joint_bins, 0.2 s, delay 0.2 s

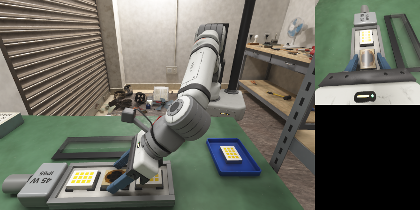R joints 1 55 59 -51 58 -86, 820 -156 42, 26 -67 -70, -93 -36 1, 57. Torso joints 390. Base. Camera 1037 32 362, -84 -31 -44, -34 94 -1

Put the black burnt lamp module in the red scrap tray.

128 128 127 128 128 128 38 128 128 128 128
